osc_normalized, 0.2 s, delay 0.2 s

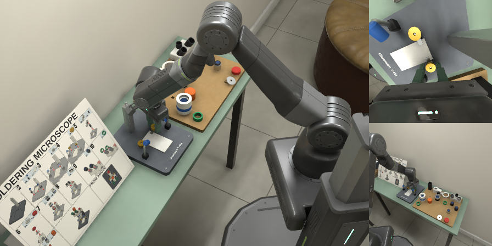R 312 491 26, 1 0 -100, 81 58 1, 28. Base. Camera -688 505 1236, 63 -8 -77, -13 -99 -1

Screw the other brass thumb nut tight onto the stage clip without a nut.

[-0.004, 0.001, 0.000, 0.015, 0.010, -0.715, 0.60, 0.000, 0.000, 0.000]
